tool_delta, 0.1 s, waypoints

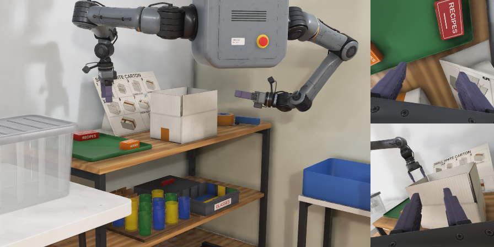R 238 339 2515, -97 -14 20, 17 16 97, 40. L -339 357 2483, 2 100 9, -32 -8 95, 87. Base. Camera 551, 0 19 98, 100 -1 0

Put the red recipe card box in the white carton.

R499500500500500500500 L575520553504504470500 B500500500
